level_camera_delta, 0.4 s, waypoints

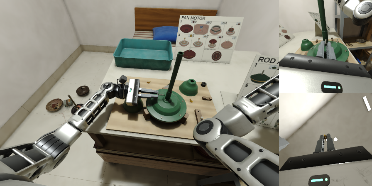R 465 -49 272, 26 -93 27, -36 17 92, 10. L 69 382 327, 99 0 -11, -11 34 -93, 9. Base. Head 8 49. Camera 513, 0 75 66, 100 0 0

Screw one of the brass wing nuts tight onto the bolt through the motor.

R431503489489515452490 L500500500500500500491 B500500500 E499500
